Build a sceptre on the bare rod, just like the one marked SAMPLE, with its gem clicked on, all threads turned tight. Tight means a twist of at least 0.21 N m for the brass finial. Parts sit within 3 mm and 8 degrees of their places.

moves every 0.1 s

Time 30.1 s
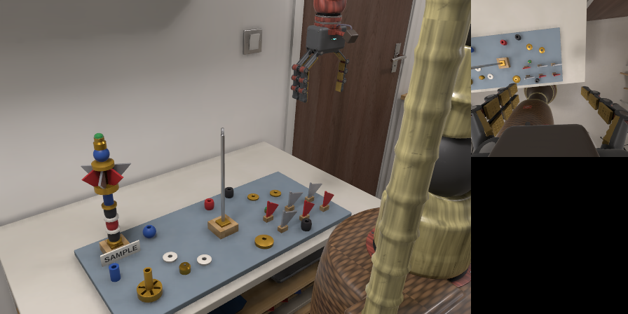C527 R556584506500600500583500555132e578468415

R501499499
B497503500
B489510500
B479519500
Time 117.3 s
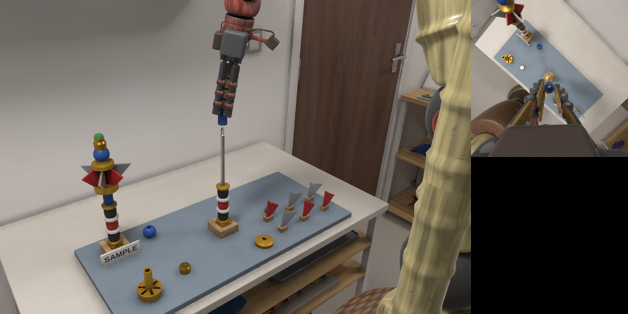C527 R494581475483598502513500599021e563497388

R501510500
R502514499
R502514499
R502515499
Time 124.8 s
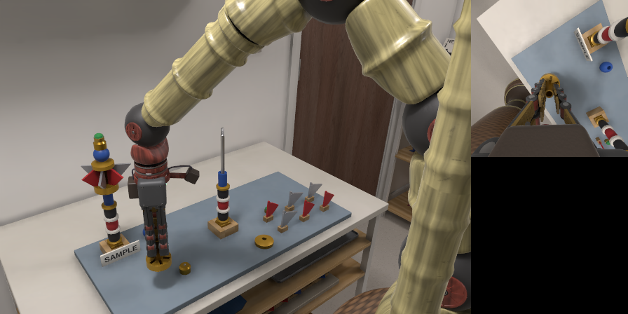C527 R460639425499600500485500599016e535508386

R522446532500505499500
R522446532500505499500
R522446533500505499500
R522446533500506499500
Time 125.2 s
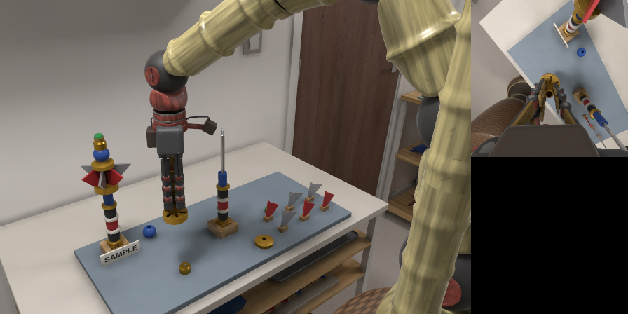C527 R468618438499600500492500600016e546502385

R522447533500506499500
R522447533501505500500
R523447534501505500500
R524448535500505499500
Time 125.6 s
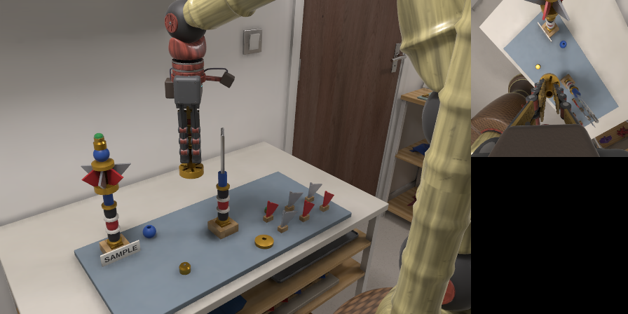C527 R477597452499600500500500600016e554499385

R524450536500506499500
R524453537500506499500
R524459535501506499500
R523468532501505499500
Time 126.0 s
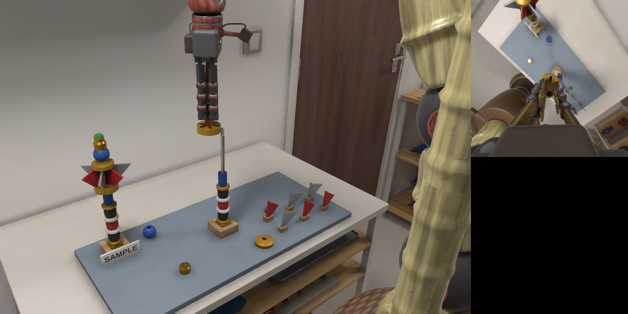C527 R486578466500600499508501600016e556498389

R519484526501504500500
R515498521500504500500
R510510513
R505513506
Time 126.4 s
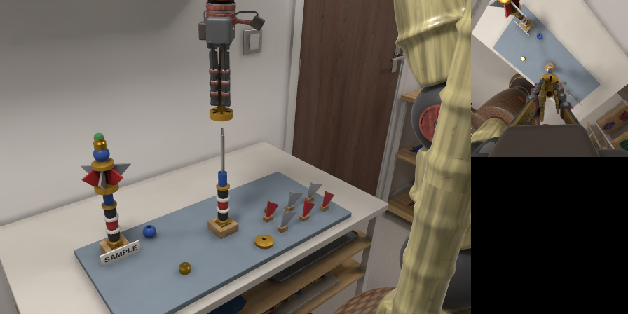C527 R492576475500600499513501599016e556499393

R503510500
hold
hold
hold
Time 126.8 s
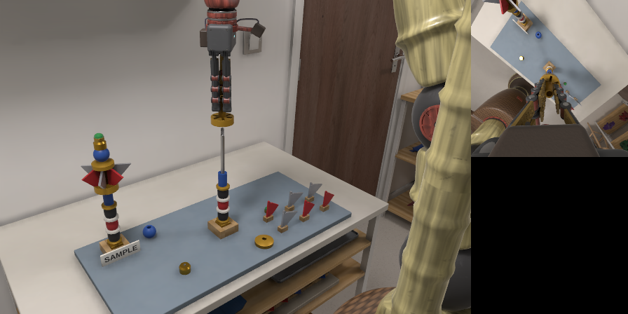C527 R493579475500600500513500599016e556499393

hold
R501503500
R501508500
R502512500
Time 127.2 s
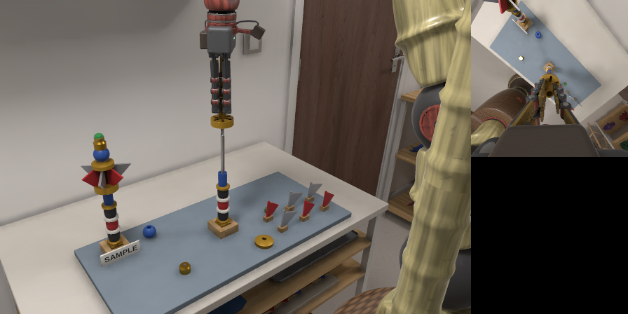C527 R493581475500600500513500599016e556499393

R502512500500500501500
R502512499
R502513499
R502517499
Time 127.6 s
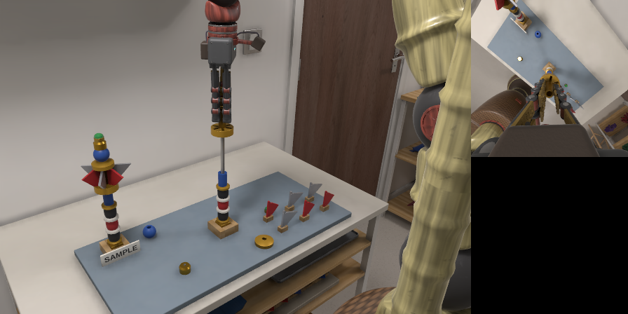C527 R493586475499600500513500599016e556500393

R501522500
R501530500
R501537500
R501538499
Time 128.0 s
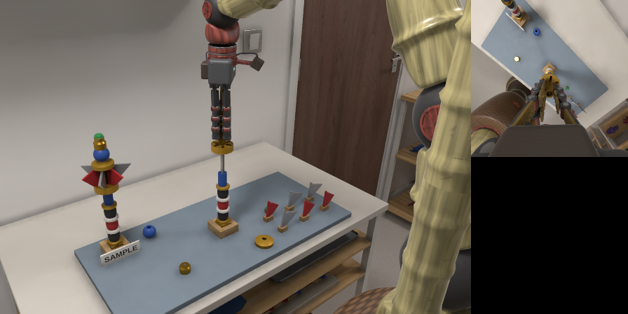C527 R492599476500600500513501599016e554501396

R501534499
R502525499
R502517499
R501507499
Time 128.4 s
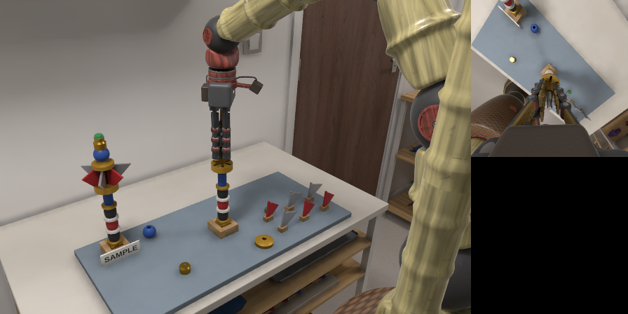C527 R492611476499600500513500599016e552503398

hold
R501498500
hold
R502498500500500500511
hold
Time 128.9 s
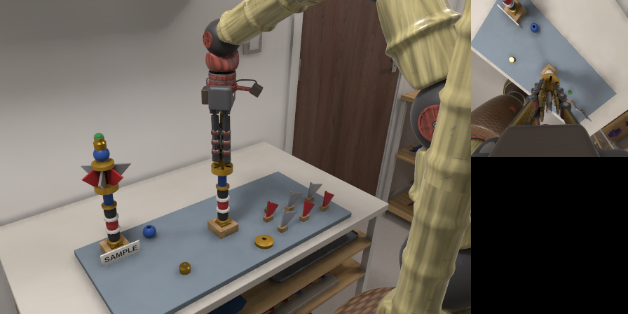C527 R492612475500600500513500599016e552503398

R501498500
hold
hold
hold
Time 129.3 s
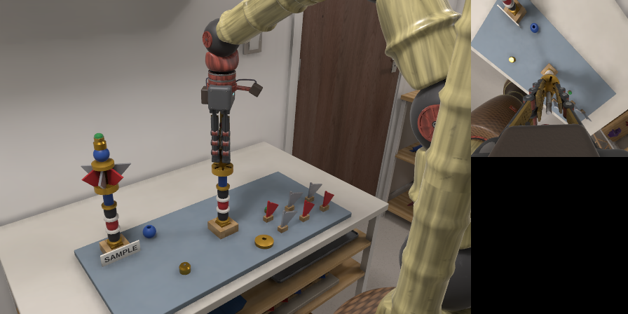C527 R492612476500600500513500599027e552503398

hold
hold
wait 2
R513496497500503500500
R525495494500508500500
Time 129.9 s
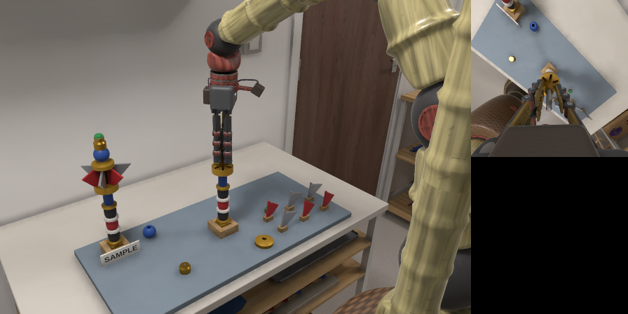C527 R495611475500600500516500599027e553503398

R537499489500519500500
R542506486500530499500
R540514484500538499500
R534517485499540499500
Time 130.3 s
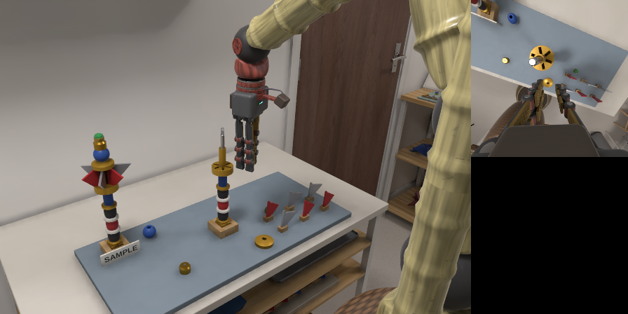C527 R510615469500600500556500583027e561500391

R529519488499541499500
R526520491499541499500
R523520497499541499500
R521520502499541499500
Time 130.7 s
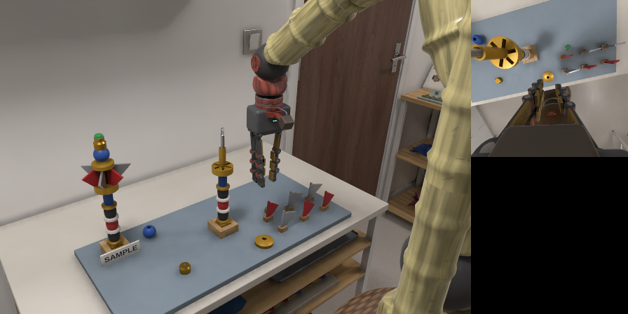C527 R520624467500600498593500538027e564500390

R518519509499541499500
R516520514499541500500
R513520521499541500500
R511521527499541500500
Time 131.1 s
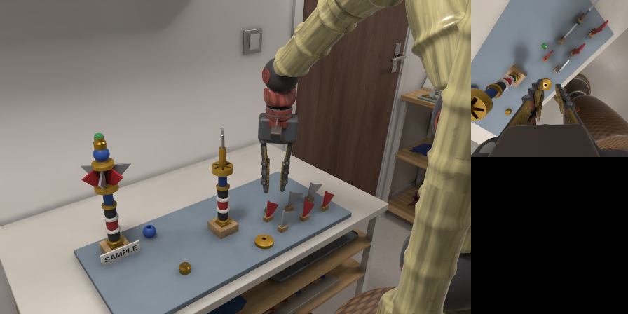C527 R526633474499600496598500480027e563503397

R508520532500541500500
R507522533500540500500
R506522530500537501500
R506522526500532501500
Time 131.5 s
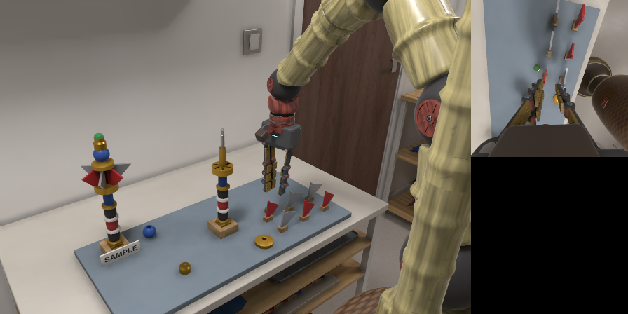C527 R528642487497600496573499432027e560509411

R504520517501522500500
R502516510501512500500
R501508503501505500500
hold
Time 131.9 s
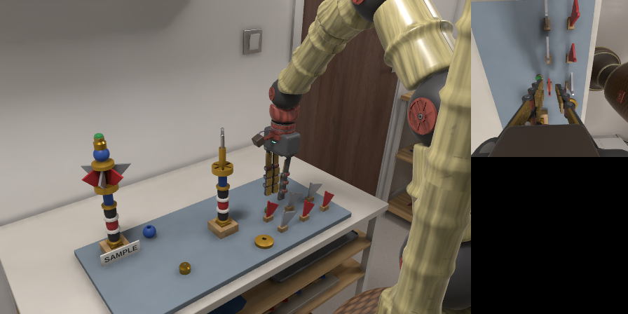C527 R529648491496600496561499421027e560513417

R500498499
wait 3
R500499499
hold
hold
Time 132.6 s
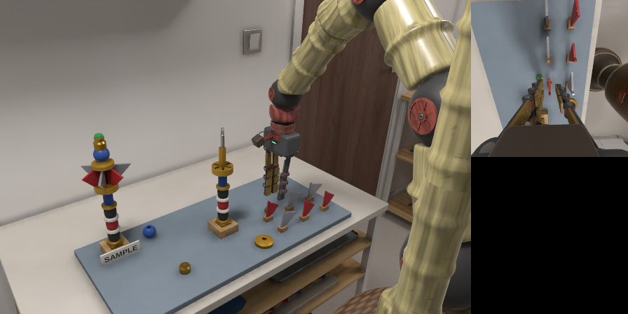C527 R529648491496600497561500421027e559513417

R500499499
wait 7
R501508499500501501500
R501518499
R501523498
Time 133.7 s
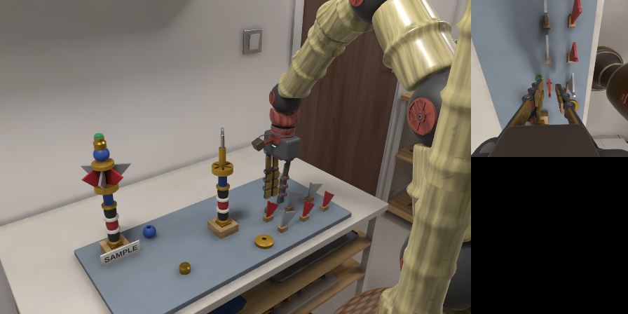C527 R529652491495600496560500420027e559515419

R500518500
R500510499
hold
R501498499
